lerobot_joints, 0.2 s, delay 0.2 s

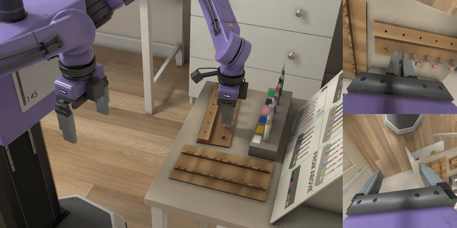R joints 135 43 77 125 94 106 -136, 333 -99 236, 0 0 -100, 0 100 0, 94. L joints 131 51 36 109 -50 -76 80, 481 279 47, 0 0 -100, -30 95 0, 12. Torso joints 645. Base. Camera 874 -639 856, -41 66 -63, 85 52 -1
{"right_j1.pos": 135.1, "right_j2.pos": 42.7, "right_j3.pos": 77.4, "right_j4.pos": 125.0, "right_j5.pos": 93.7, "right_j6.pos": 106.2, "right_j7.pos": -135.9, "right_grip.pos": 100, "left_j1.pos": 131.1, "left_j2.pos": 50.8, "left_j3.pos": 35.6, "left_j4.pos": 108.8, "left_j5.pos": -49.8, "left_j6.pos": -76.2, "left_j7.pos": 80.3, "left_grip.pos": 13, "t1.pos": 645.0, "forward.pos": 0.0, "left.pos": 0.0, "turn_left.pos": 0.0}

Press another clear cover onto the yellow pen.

{"right_j1.pos": 135.1, "right_j2.pos": 42.8, "right_j3.pos": 77.4, "right_j4.pos": 125.0, "right_j5.pos": 93.8, "right_j6.pos": 106.3, "right_j7.pos": -136.0, "right_grip.pos": 100, "left_j1.pos": 137.2, "left_j2.pos": 52.4, "left_j3.pos": 38.0, "left_j4.pos": 107.9, "left_j5.pos": -41.8, "left_j6.pos": -84.8, "left_j7.pos": 79.7, "left_grip.pos": 0, "t1.pos": 644.4, "forward.pos": 0.0, "left.pos": -0.1, "turn_left.pos": 0.0}
